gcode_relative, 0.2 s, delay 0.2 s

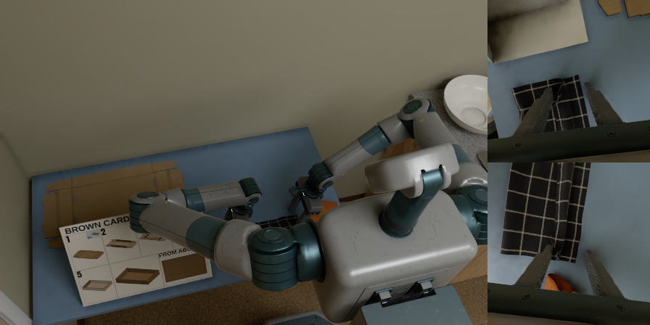R 449 3 20, 0 23 -97, 100 1 0, 60. L 439 252 22, -1 24 -97, 100 -6 -2, 60. Base. Camera -306 437 1550, 55 -17 -82, -24 -97 4

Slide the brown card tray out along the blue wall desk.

T1 G91 G1 X8.8 Y0.4 Z1.3
T2 G91 G1 X9.7 Y0.0 Z1.3
